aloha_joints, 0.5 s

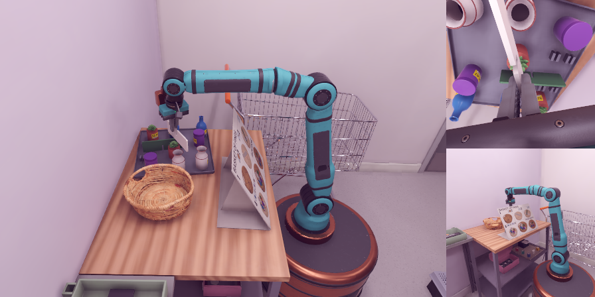R joints -28 7 84 -9 83 60, 686 296 1032, 15 -10 -98, 52 86 0, 5. Base. Camera 49 1181 1692, 34 -74 -58, -90 -43 3
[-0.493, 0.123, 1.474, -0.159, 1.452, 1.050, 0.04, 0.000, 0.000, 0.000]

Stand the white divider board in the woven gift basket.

[-0.668, 0.174, 1.423, -0.128, 1.416, 0.825, 0.00, 0.000, 0.000, 0.000]
